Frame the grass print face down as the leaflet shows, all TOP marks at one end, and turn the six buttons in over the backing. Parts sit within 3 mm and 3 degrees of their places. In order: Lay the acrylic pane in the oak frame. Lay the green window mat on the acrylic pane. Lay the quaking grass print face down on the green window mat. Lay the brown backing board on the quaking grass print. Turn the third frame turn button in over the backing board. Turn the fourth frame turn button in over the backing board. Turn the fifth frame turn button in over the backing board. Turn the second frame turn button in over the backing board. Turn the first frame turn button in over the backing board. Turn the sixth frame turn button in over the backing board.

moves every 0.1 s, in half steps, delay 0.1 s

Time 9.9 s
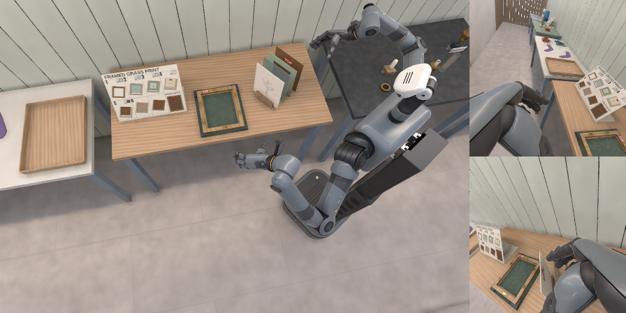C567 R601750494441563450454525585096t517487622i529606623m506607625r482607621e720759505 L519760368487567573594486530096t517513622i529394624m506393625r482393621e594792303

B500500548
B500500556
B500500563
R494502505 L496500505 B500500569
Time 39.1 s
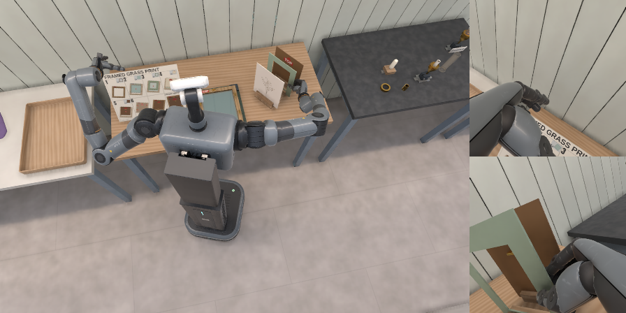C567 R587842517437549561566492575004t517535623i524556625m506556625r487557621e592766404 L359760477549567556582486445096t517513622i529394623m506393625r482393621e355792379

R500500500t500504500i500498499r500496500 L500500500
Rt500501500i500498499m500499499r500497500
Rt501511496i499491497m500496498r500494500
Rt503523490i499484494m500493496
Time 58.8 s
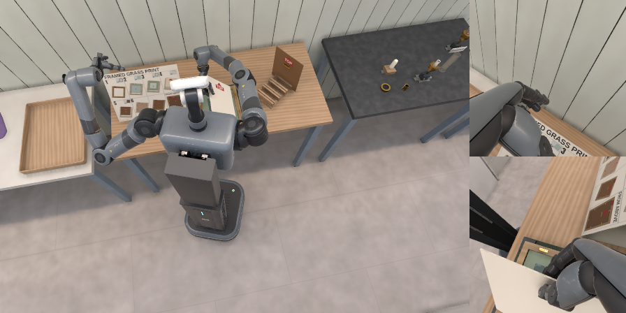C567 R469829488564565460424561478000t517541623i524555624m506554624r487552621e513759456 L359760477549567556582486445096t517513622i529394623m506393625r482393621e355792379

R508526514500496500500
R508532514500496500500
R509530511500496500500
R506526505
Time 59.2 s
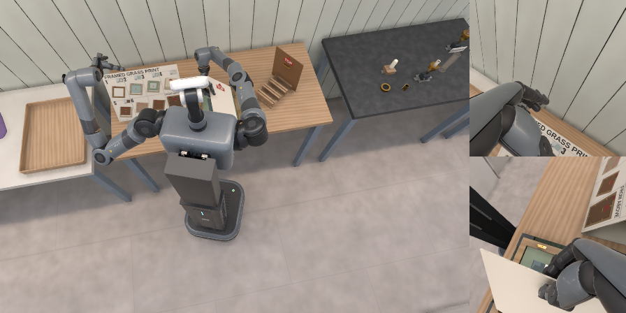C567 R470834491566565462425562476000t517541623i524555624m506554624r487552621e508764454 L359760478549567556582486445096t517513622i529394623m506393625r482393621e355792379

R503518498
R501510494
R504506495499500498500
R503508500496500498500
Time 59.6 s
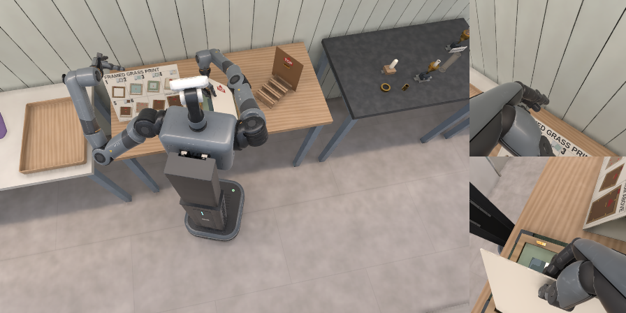C567 R471838491566565462425562475000t517541623i524555624m506554624r487552621e508766454 L359760477549567556582486445096t517513622i529394623m506393625r482393621e355792379

R502508506494500499500
R503504508
R506502505
hold
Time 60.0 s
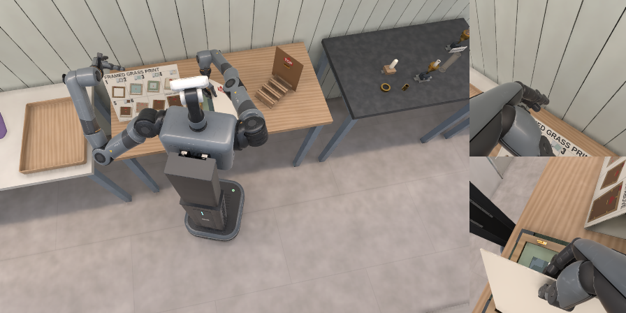C567 R472839492566564460425561474000t517541623i524555624m506554624r487552621e502769451 L359760478549567556582486445096t517513622i529394623m506393625r482393621e355792379

hold
hold
R500498500
hold
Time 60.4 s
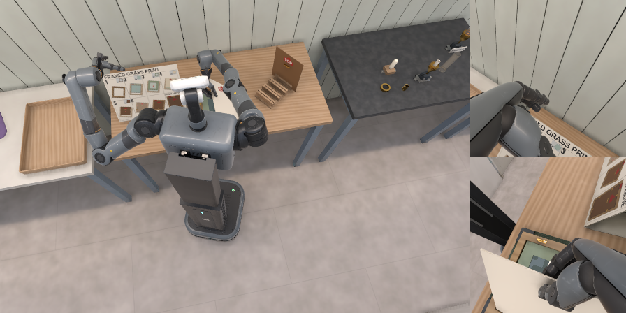C567 R472839492566563460425561474000t517541623i524555624m506554624r487552621e502769451 L359760478549567556582486445096t517513622i529394624m506393625r482393621e355792379

hold
R503500500t503522490i499488495m500493496r500498499
R504500502t501508498i500496499m500497499r500499500
R504500502504498499500t500499500i500501500m500501500r500501500
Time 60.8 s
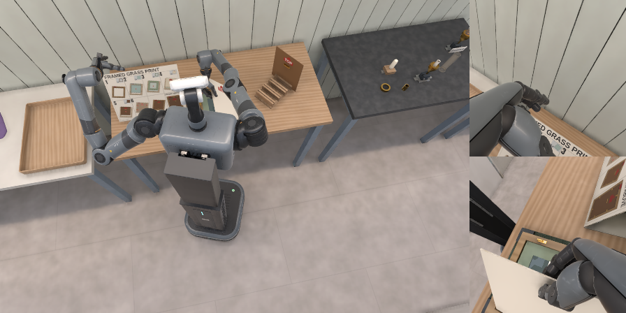C567 R472839492566563460426561474000t517541623i524556624m506554624r487552621e502769451 L359760477549567556582486445096t517513622i529394623m506393625r482393621e355792379

R499500498513494500500t500499500i500501500m500501500
R493496490521490501500t500499500i500502500m500502500r500502500
R485496487528486504500t500498500i500502500m500502500r500503500
R477496483531486504500t500494500i501506500m500506500r500504499e541444517
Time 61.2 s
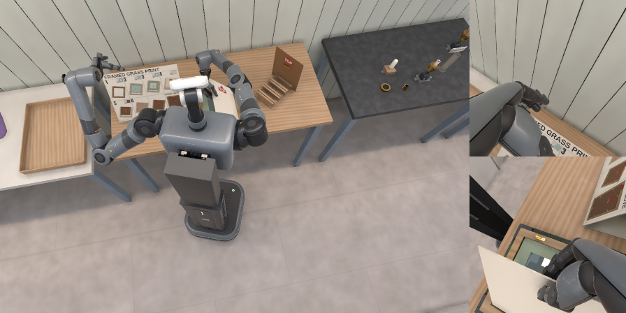C567 R472839492568566469427564476001t517539624i524557624m506556625r487553621e511764455 L359760478549567556582486445096t517513622i529394623m506393625r482393621e355792379

R470500478531486504500t500488499i501511500m500511499r499511500e526450510
R467508477528486504500t500490500i501508500m500510500r499509500e509460505
R466518478526486505500m500506500r499509500e500476503
R467530483517490502500
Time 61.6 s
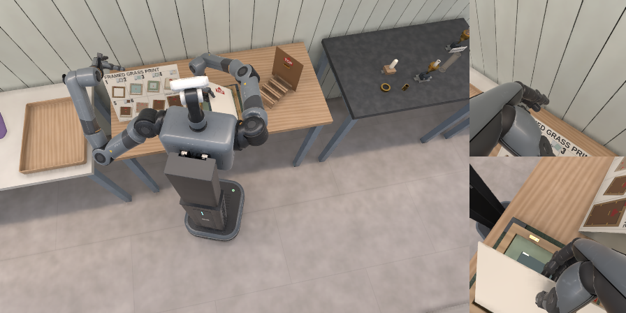C567 R466840488569572492428567483020t517529623i525566624m506565624r486563621e516753457 L359760477549567556582486445096t517513622i529394623m506393625r482393621e355792379

R469542489t500499500
R470552493r500501500
R474558495500500503500
R481560495497500512500
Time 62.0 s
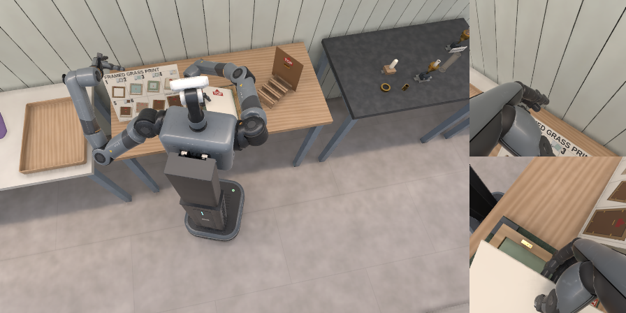C567 R458850486568573500428568485024t517527624i525567624m506567625r486567621e509760455 L359760478549567556582486445096t517513622i529394623m506393625r482393621e355792379

R489556496496500524500
R499546498494500532500
R504538499492500536500
R508528501491500537500
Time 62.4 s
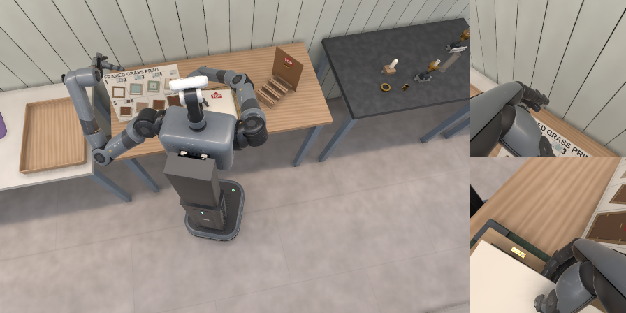C567 R455861485557582498419556483024t517527623i525567624m506567625r486567621e513767454 L359760477549567556582486445096t517513622i529394624m506393625r482393621e355792379

R507520500493500533500
R500510500496500521500
R494502499
R489498499
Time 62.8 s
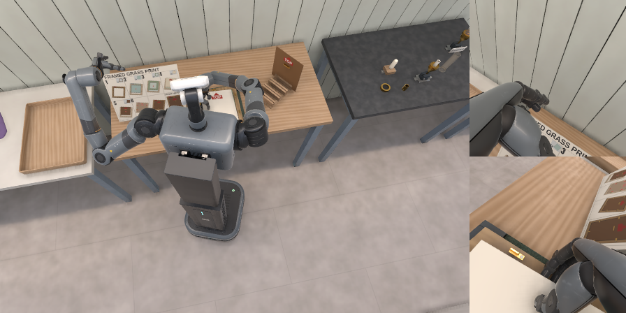C567 R456865486537593494408535481024t517527623i525567624m506567625r486567621e523773453 L359760478549567556582486445096t517513622i529394623m506393625r482393621e355792379

R486500495
R492500496
hold
hold
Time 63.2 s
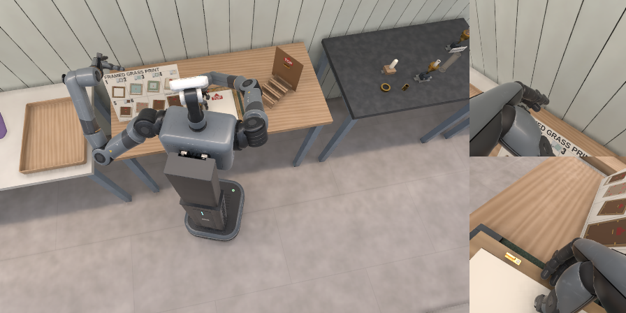C567 R453865485537593494408535481024t517527623i525567624m506567625r486567621e522773453 L359760477549567556582486445096t517513622i529394623m506393625r482393621e355792379

hold
R504502502
R510502503
R512502503
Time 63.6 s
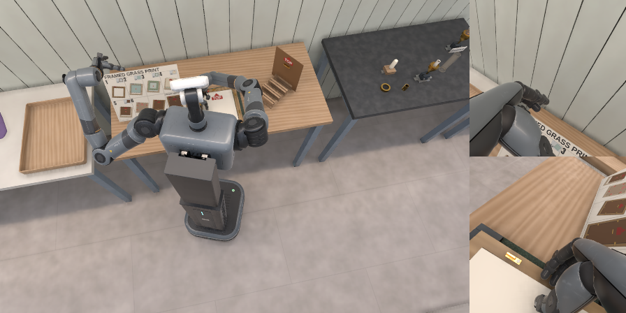C567 R454865485537593494408535481024t517527623i525567624m506567625r486567621e522773453 L359760477549567556582486445096t517513622i529394623m506393625r482393621e355792379

R511500501
R503498500
R494496499
R490494497
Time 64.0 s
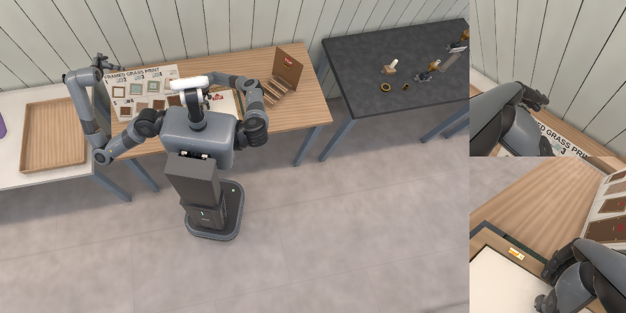C567 R456866486537593494408535481024t517527623i525567624m506567625r486567621e524773453 L359760477549567556582486445096t517513622i529394623m506393625r482393621e355792379

R490494497
hold
hold
hold
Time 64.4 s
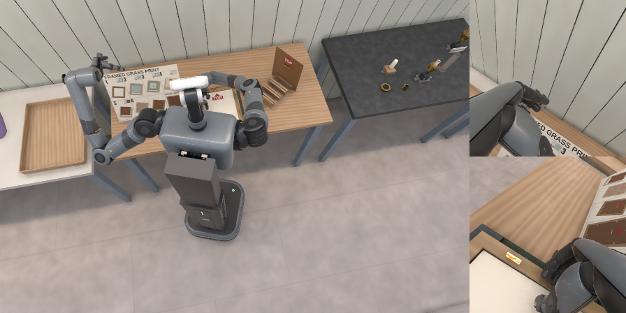C567 R454865485537593494408535481024t517527623i525567624m506567625r486567621e522773453 L359760477549567556582486445096t517513622i529394624m506393625r482393621e355792379

R500498500
R502498499t500497500i500503500m500503500r500503500
R510492500499506506500
R526486500499514508500t500497500i500502500
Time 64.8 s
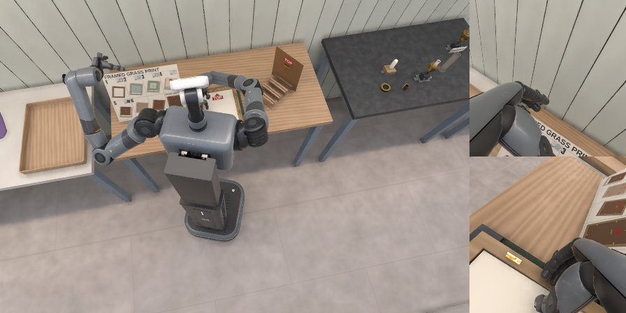C567 R454864485536593494408535481026t517526624i526569624m506568625r485569621e525772453 L359760477549567556582486445096t517513622i529394623m506393625r482393621e355792379

R555478503498524514500
R584472504499530518500
R604468503497532520500
R610466501497532520500
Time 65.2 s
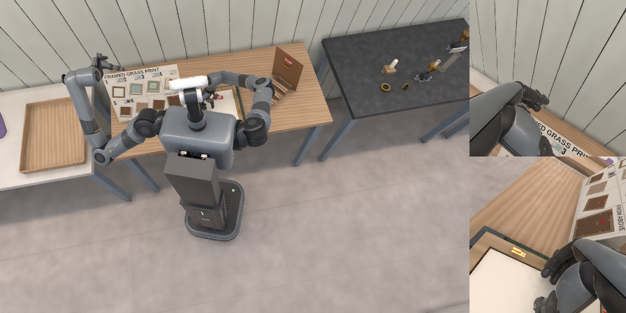C567 R464860486526596489404526496030t517524624i526570624m506570625r485570621e540769452 L359760478549567556582485445096t517513622i529394623m506393625r482393621e355792379

R610468501497532520500
R607468501497532520500
R604468501497532520500
R604470501497532520500
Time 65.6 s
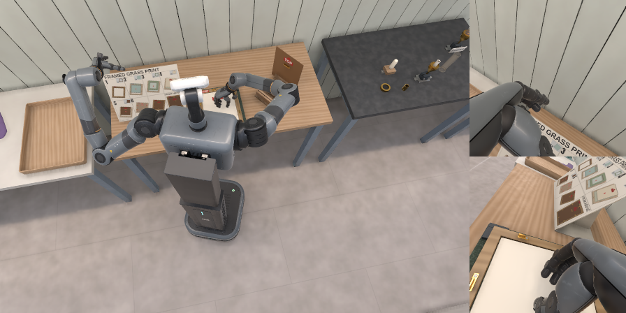C567 R490852485506599484403510522030t517524624i526570624m506570625r485570621e572766436 L359760478549567556582486445096t517513622i529394623m506393625r482393621e355792379

R604472503496532521500
R601472503496532521500
R598472503497532520500
R595474502499532518500
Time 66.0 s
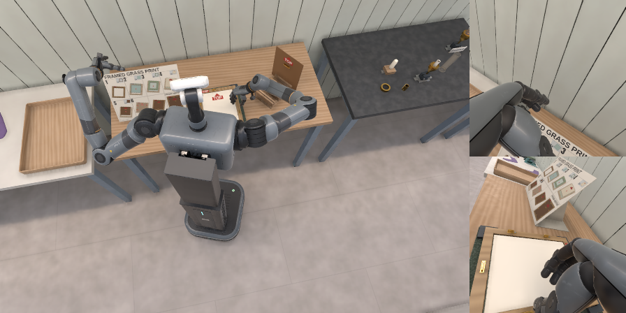C567 R509846486489598483409497542030t517524624i526570624m506570625r485570621e584765422 L359760477549567556582486445096t517513622i529394624m506393625r482393621e355792379

R594476504497532520500
R592478505497534520500
R589478507497534520500
R586478507496532518500
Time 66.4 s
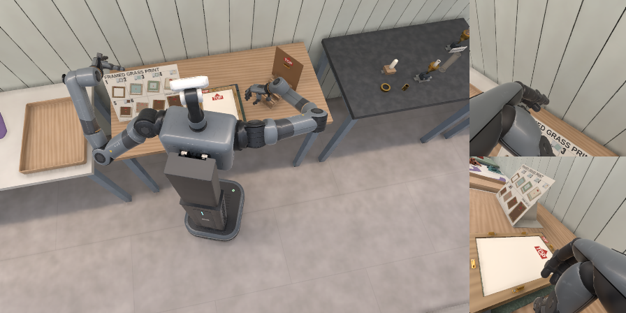C567 R528840486472595487423486563030t517524624i526570624m506570625r485570621e592763406 L359760477549567556582486445096t517513622i529394623m506393625r482393621e355792379

R585480508496532518500
R581482511497534520500
R580484512497534520500
R578484513496534518500
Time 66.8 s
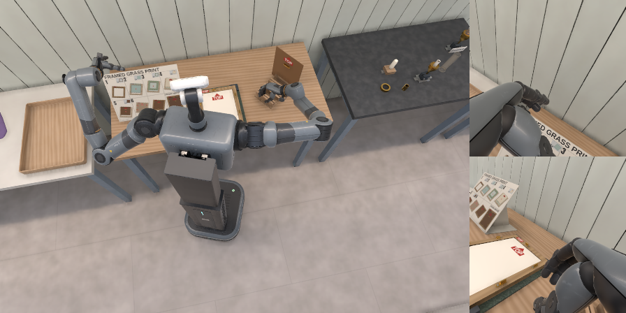C567 R546835488456590494444478580030t517524624i526570624m506570625r485570621e595762395 L359760477549567556582486445096t517513622i529394623m506393625r482393621e355792379

R575484513496534518500
R574486514498534517500
R571488516498534517500
R567488519495534516500
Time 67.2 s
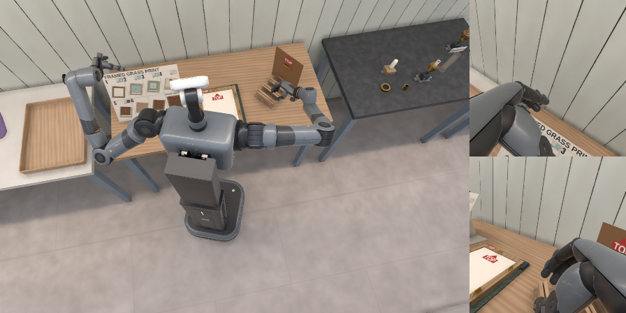C567 R562831491444583505469474591030t517524624i526570624m506570625r485570621e596761389 L359760477549567556582486445096t517513622i529394623m506393625r482393621e355792379

R566490520495534516500
R566492523496534518500
R564494524496534518500
R561494526495534516500
